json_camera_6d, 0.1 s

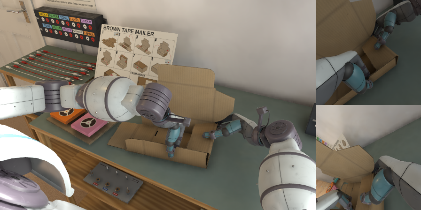R 182 87 938, -91 22 34, 26 -34 91, 45, tips 24 14 153, 21 106 154, 8 54 90. L 53 154 908, -3 91 42, -43 37 -82, 0, tips 21 -40 152, 26 -57 151, 6 -57 150. Base. Camera 710, -6 -80 -59
{"right": {"position": [0.182, 0.087, 0.938], "rotation": [-0.317, -0.915, -0.251, 0.256, -0.338, 0.906], "gripper": 0.045, "thumb": [0.024, 0.014, 0.153], "index": [0.021, 0.106, 0.154], "middle": [0.008, 0.054, 0.090]}, "left": {"position": [0.053, 0.154, 0.908], "rotation": [0.901, 0.203, -0.382, -0.432, 0.371, -0.822], "gripper": 0.000, "thumb": [0.021, -0.040, 0.152], "index": [0.026, -0.057, 0.151], "middle": [0.006, -0.057, 0.150]}, "base": [0.000, 0.000, 0.000]}

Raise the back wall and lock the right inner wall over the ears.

{"right": {"position": [0.182, 0.091, 0.939], "rotation": [-0.325, -0.909, -0.260, 0.245, -0.347, 0.906], "gripper": 0.044, "thumb": [0.021, 0.015, 0.153], "index": [0.021, 0.102, 0.154], "middle": [0.008, 0.054, 0.090]}, "left": {"position": [0.055, 0.160, 0.915], "rotation": [0.899, 0.209, -0.384, -0.435, 0.346, -0.831], "gripper": 0.000, "thumb": [0.024, -0.068, 0.142], "index": [0.028, -0.046, 0.146], "middle": [0.006, -0.057, 0.150]}, "base": [0.000, 0.000, 0.000]}
